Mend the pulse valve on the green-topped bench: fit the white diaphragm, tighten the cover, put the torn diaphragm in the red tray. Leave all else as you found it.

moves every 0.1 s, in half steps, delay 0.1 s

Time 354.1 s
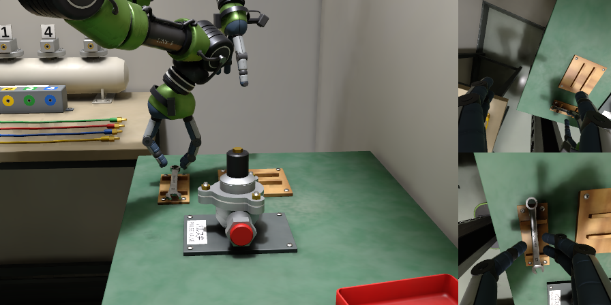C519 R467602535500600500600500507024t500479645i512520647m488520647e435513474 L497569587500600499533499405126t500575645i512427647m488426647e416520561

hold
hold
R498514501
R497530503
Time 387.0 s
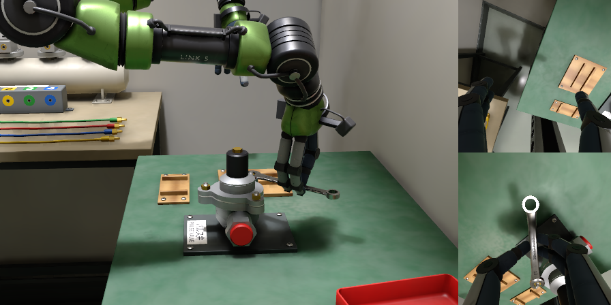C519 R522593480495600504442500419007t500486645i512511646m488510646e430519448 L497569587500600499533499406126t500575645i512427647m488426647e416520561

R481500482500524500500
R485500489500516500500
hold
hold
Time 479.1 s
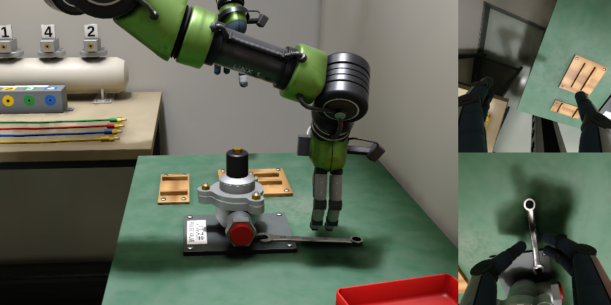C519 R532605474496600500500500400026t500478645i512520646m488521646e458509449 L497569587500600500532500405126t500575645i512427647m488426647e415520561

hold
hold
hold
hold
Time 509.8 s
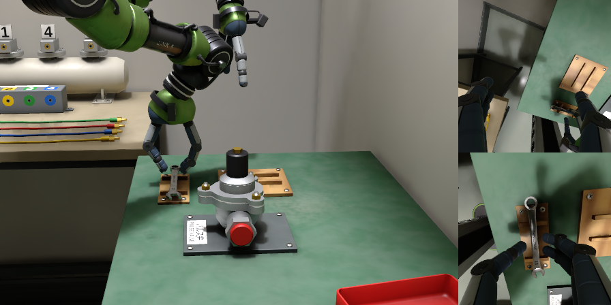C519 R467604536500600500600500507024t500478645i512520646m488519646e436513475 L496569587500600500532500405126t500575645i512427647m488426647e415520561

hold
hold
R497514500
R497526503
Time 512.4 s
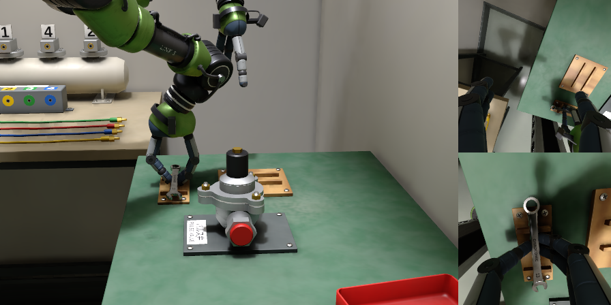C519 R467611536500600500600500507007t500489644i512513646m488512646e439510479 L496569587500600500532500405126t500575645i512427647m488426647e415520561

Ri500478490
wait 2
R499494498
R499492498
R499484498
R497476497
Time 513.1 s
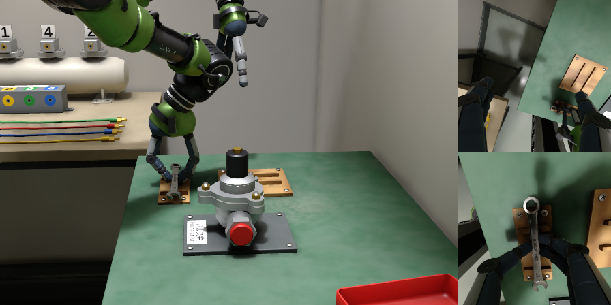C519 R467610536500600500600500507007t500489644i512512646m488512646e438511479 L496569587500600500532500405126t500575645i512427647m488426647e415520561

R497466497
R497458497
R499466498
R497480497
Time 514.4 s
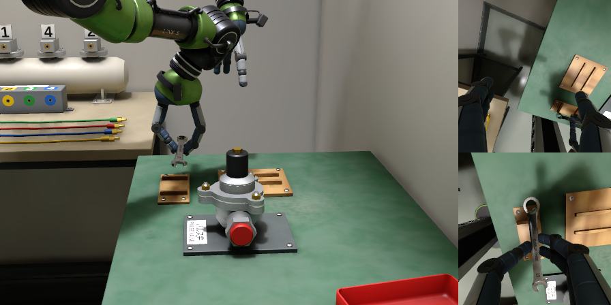C519 R475592537500600498600500498007t500488644i512512646m488512646e440511476 L496568587500600500532500405126t500575645i512427647m488426647e415520561

R645466499500546500500
R644470492502548499500
R640478471506550495500
R631484447509552489500
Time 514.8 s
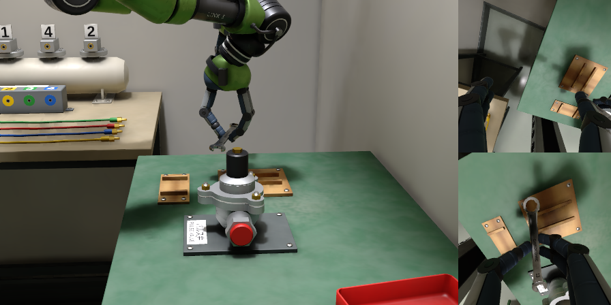C519 R500587537500600498596500472007t500488644i512512646m488512646e456502480 L497569587500600500532500405126t500575645i512427647m488426647e415520561

R626492425509554489500
R622494415506554492500
R613496404505556496500
R602498395502560499500
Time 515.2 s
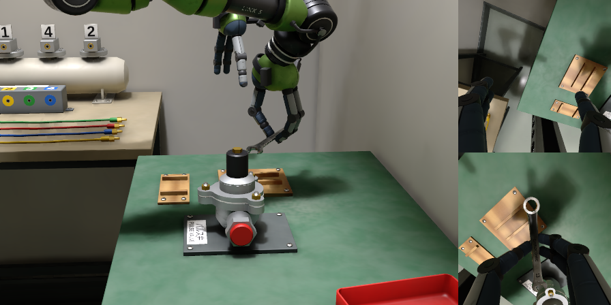C519 R522586526504600503582498443007t500488644i512512646m488512646e465499473 L496568587500600500532500405126t500575645i512427647m488426647e415520561

R585498381503562500500
R569498369501564502500
R548500360498566507500
R528502356495570512500
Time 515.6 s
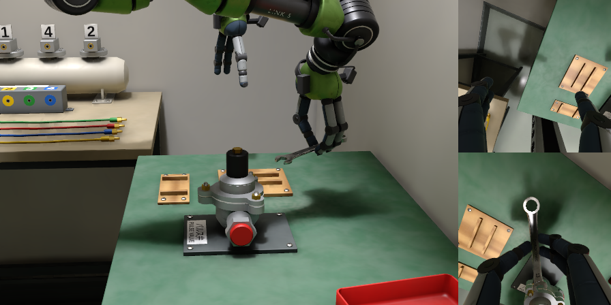C519 R538586506504600502556499417007t500488644i512512646m488512646e468501462 L496569587500600500532500405126t500575645i512427647m488426647e415520561

R504508356496574511500
R481516363498574507500
R469522389498560501500
R470524420500542500500
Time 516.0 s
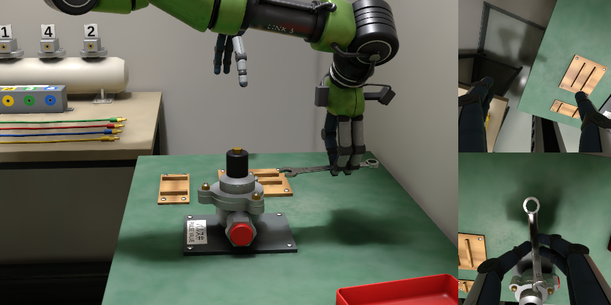C519 R539588482498600500516500401007t500488644i512512646m488512646e459508451 L496569587500600500532500405126t500575645i512427647m488426647e415520561

R478522456499524498500
R484520479t500522489i500478489m500478489
hold
hold
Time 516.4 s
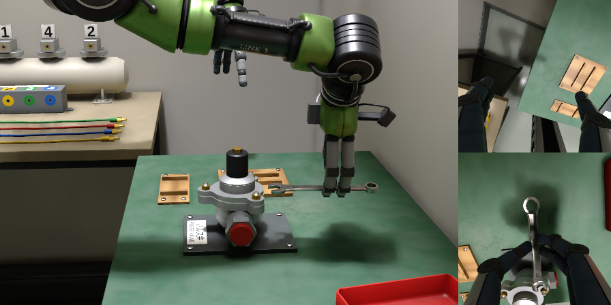C519 R536592474499600500502500400007t500488644i512512646m488512646e454511448 L496568587500600500532500405126t500575645i512427647m488426647e415520561

hold
hold
R497498500
hold
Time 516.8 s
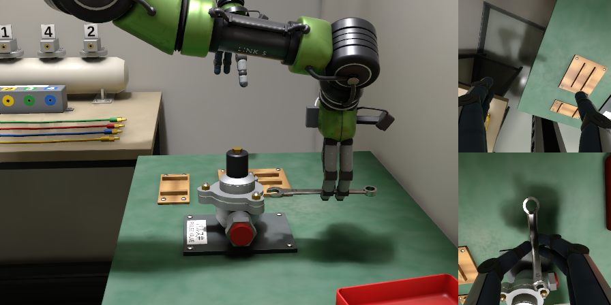C519 R536592474499600499502499400007t500488644i512512646m488512646e454511449 L496569587500600500532500405126t500575645i512427647m488426647e415520561

hold
hold
R498498501
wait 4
R496498498
R492498497
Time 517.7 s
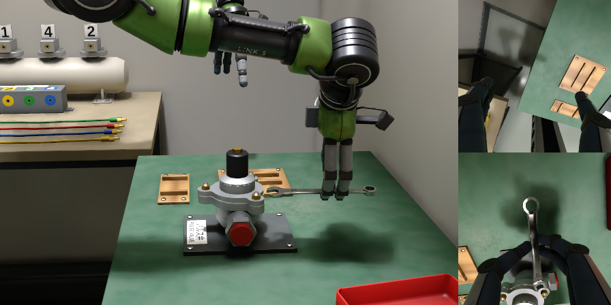C519 R536592474499600499502499400007t500488644i512512646m488512646e454511449 L496569587500600500532500405126t500575645i512427647m488426647e415520561

R489500496501498502500
R487500498
R487500498
R487500498500498500500
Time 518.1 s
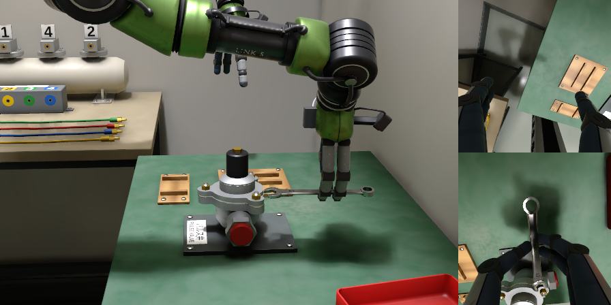C519 R534593474498600500503500400007t500488644i512512646m488512646e453512448 L496569587500600500532500405126t500575645i512427647m488426647e415520561

R487498498
R489498496
R489498496
R492498497
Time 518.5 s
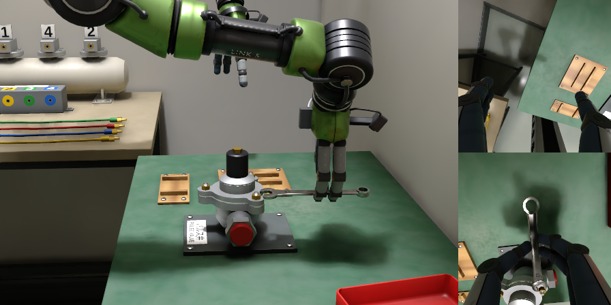C519 R532593473498600500504500400007t500488644i512512646m488512646e451513448 L496569587500600500532500405126t500575645i512427647m488426647e415520561

R493498498
R493498498
R492498499
R490498498
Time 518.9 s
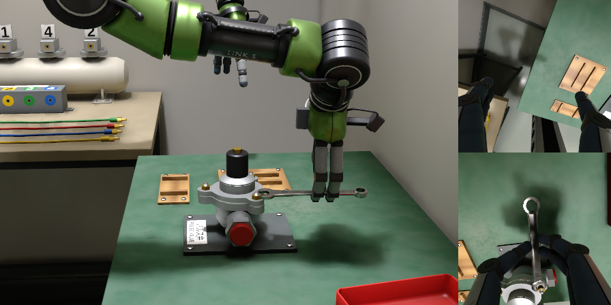C519 R532593473498600500503500400007t500488644i512512646m488512646e450513448 L496569587500600500532500405126t500575645i512427647m488426647e415520561

R489500499
R486500499
R486500499
R485498498
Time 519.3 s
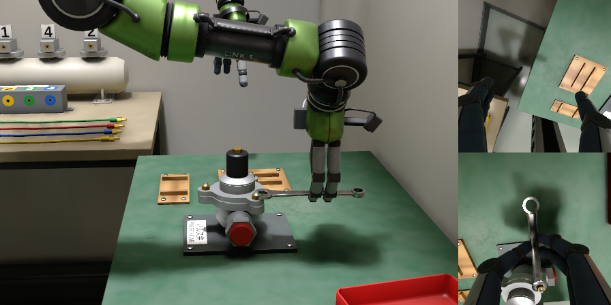C519 R530593473499600500503500400007t500488644i512512646m488512646e448514448 L496569587500600500532500405126t500575645i512427647m488426647e415520561

R485500498500500500500
R486500496
R497498500500500500500
hold
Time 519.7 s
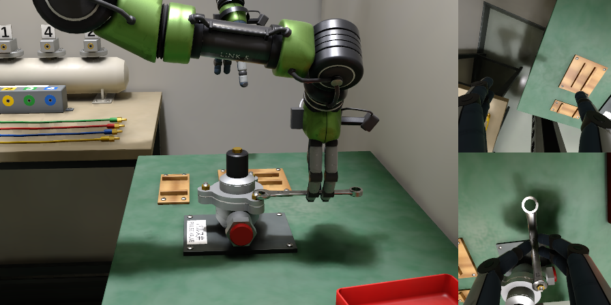C519 R530592473499600500504500400007t500488644i512512646m488512646e447514448 L497569587500600500532500405126t500575645i512427647m488426647e415520561

R497498500
hold
hold
hold
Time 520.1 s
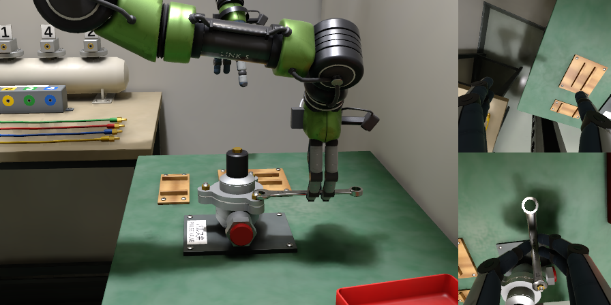C519 R530592473499600500504500400007t500488644i512512646m488512646e448514448 L496569587500600500532500405126t500575645i512427647m488426647e415520561

hold
R496500501501498502500
R495502504501496502500
R495502504501494502500
R494500505501494502500
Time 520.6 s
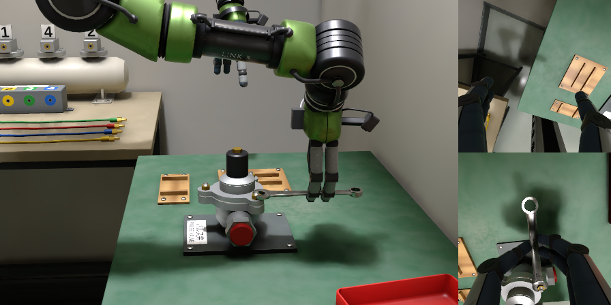C519 R530593473498600500505500400007t500488644i512512646m488512646e448514448 L496569587500600500532500405126t500575645i512427647m488426647e415520561

R494498502500494500500t500523489m500478488
R494498502
R493500501
R493500498
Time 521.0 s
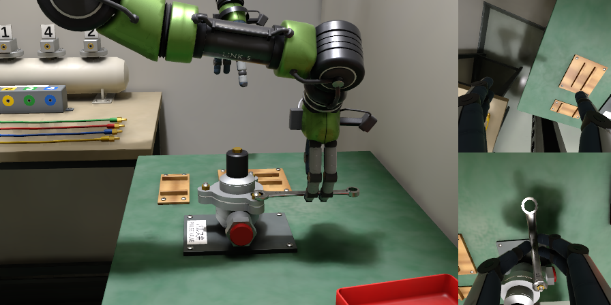C519 R529593474498600500508500400007t500487645i512511645m488511645e448514448 L496569587500600500532500405126t500575645i512427647m488426647e415520561

R492498497500502500500
R490498495
Rt500523489i500480491m500479489
hold
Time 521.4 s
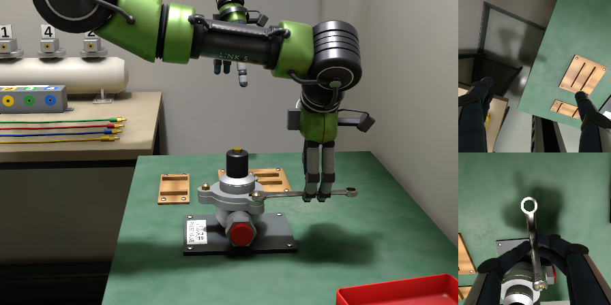C519 R528593473499600500507500400007t500487645i512511645m488511645e447514448 L496569587500600500532500405126t500575645i512427647m488426647e415520561

hold
R493498498
R495498494500504500500
R495500488501508502500
R495500485501510502500t500522490i500481491m500480490
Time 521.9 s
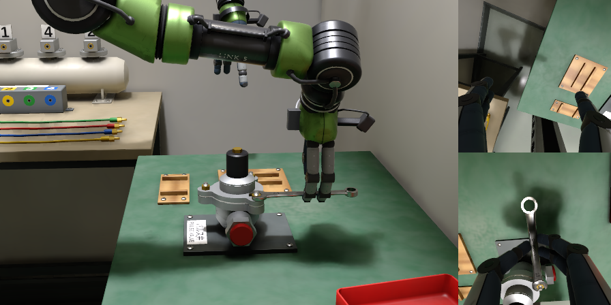C519 R528593473499600500506500400007t500487645i512511646m488511645e447514448 L496569587500600500532500405126t500575645i512427647m488426647e415520561

R494500484500510500500
R494500484500510500500
R494502484500510500500
R493502482498512501500t500522489i500484492m500483491
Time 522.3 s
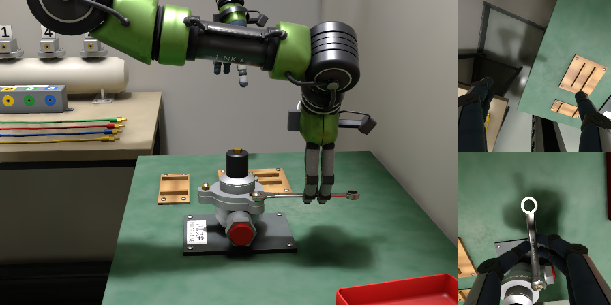C519 R528593471499600501501501400007t500486646i512510645m488510645e445515447 L496569587500600500532500405126t500575645i512427647m488426647e415520561

R493500480498514501500
R493500480498514501500t500522490i500486493m500485492
R492500478500516500500i500487494
R492502478500516500500t500523489
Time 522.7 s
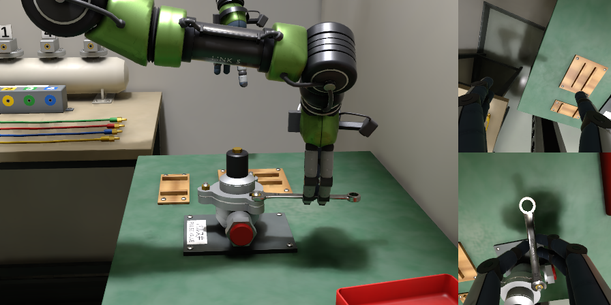C519 R528593470498600501493500400007t500485646i512509645m488509645e444516446 L496569587500600500533500405126t500575645i512427647m488426647e415520561

R492502478500516500500
R492502478498516501500
R490500479498516501500
R490500479498516501500
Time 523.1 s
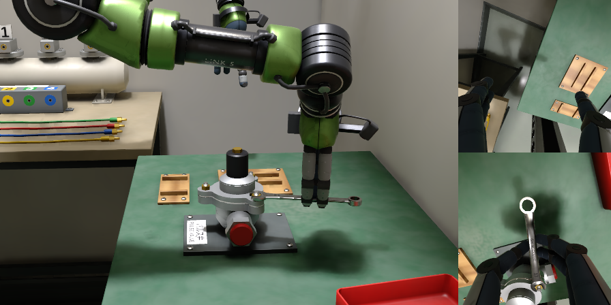C519 R528593467499600501484501401007t500485646i512509645m488509644e442516446 L496569587500600500532500405126t500575645i512427647m488426647e415520561

R489500478498514501500
R489502478498514501500
R489502478498516501500
R487502479498516501500t500524488i500486493
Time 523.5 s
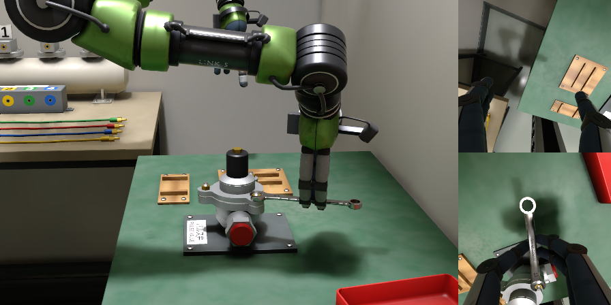C519 R528593465499600501476501403007t500485646i512509645m488509644e439517445 L496569587500600500532500405126t500575645i512427647m488426647e415520561

R486502478498516501500
R486502478500516500500
R486502478500516500500t500526488
R484502479498514501500t500526487m500485493
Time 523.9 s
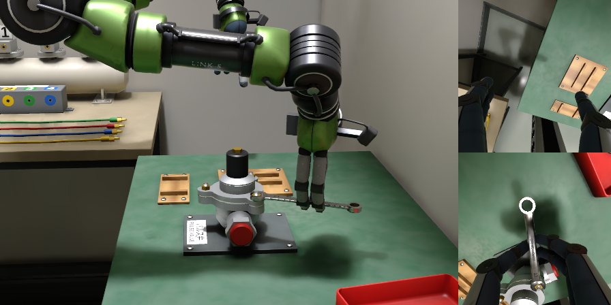C519 R527593463499600501467501406007t500484646i512509645m488509644e437518445 L496569587500600500532500405126t500575645i512427647m488426647e415520561

R484502479498514501500t500527487
R484502479498514501500
R484502479498514501500
R486502483498512501500
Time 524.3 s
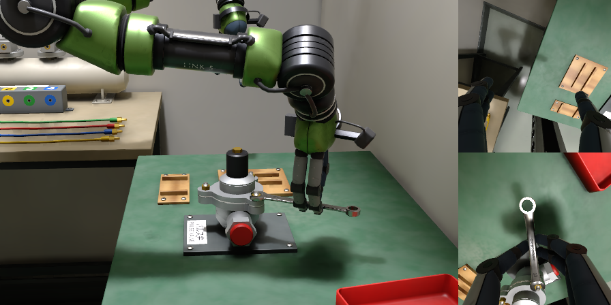C519 R526593461499600501459501409007t500484646i512508645m488508644e434519444 L496569587500600500532500405126t500575645i512427647m488426647e415520561

hold
hold
hold
Ri500487494m500487493
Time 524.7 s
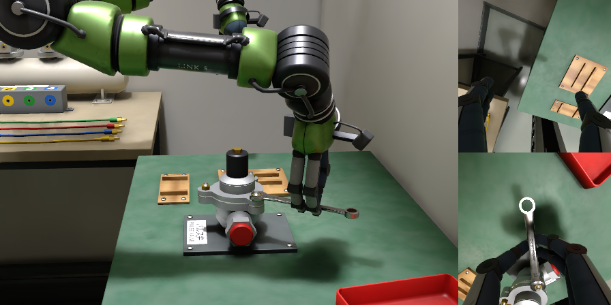C519 R526593461499600501455501410007t500484646i512508645m488508644e433519444 L496569587500600500532500405126t500575645i512427647m488426647e415520561

R487502485500506503500
R484502482500512503500
R482502479500516503500
R482504479498516501500
R480504480498516501500
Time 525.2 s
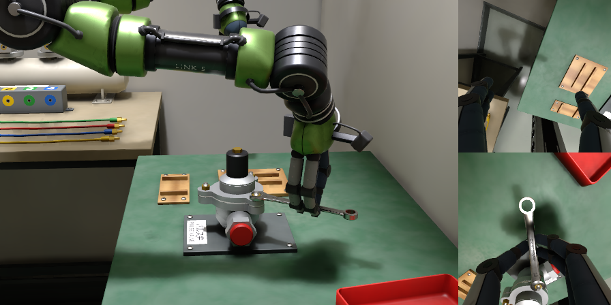C519 R525593459499600502450501413007t500484646i512508645m488508644e432519444 L496569587500600500532500405126t500575645i512427647m488426647e415520561

R480502480498516501500
R481502482498516501500
R479504481498514501500
R479504481498514501500
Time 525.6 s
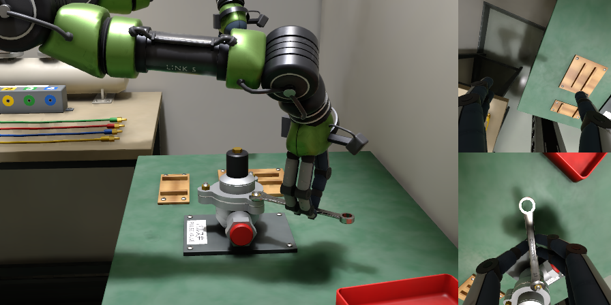C519 R524593458499600502442501418007t500484646i512508645m488508644e429520444 L496569587500600500532500405126t500575645i512427647m488426647e415520561

R479504481500514503500
R479504481500514503500t500527486i500488495m500488494
R477504483500514503500t500528485i500486493m500487494
R476504481498514501500
